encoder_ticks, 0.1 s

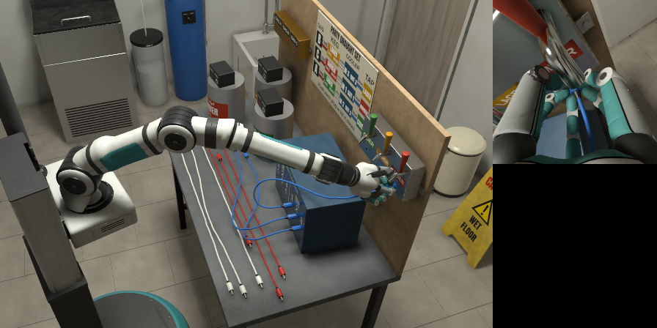R joints 39 53 57 53 26 115, 814 -486 387, 81 -20 -55, -53 13 -84, 18, tips 0 -15 141, 15 -5 143, 13 13 143, -14 11 143, -14 -5 142. Torso joints 753. Base. Camera -103 -1155 1452, 39 62 -68, 85 -53 0
2486,2645,2695,2656,2344,3360,18,0,-15,141,15,-5,143,13,13,143,-14,11,143,-14,-5,142,753,0,0,2048

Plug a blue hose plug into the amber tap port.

2492,2613,2749,2696,2336,3313,21,0,-18,141,17,-6,143,14,15,143,-15,14,143,-17,-6,142,753,0,0,2048
